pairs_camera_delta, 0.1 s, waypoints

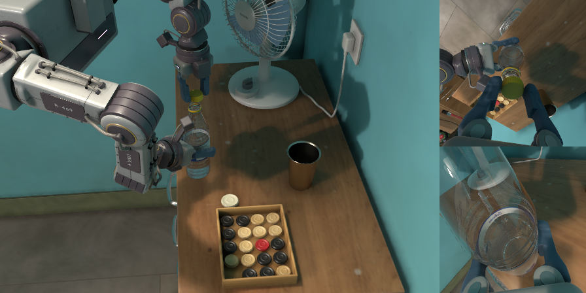R -50 -2 1219, 60 -15 79, 76 43 -49, 60. L -53 -119 1109, 2 74 67, 84 -37 39, 30. Base. Camera 896, -2 -74 -67

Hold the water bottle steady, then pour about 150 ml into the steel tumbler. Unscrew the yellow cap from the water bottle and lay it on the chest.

R: position x=+0 y=+0 z=+0 rotation rx=+0.2 ry=+0.2 rz=+0.4 grip=-5 | L: position x=+17 y=-17 z=-4 rotation rx=+0.2 ry=+6.3 rz=+5.8 grip=-10 | base forward=+0 left=+0 turn_left=+0.0
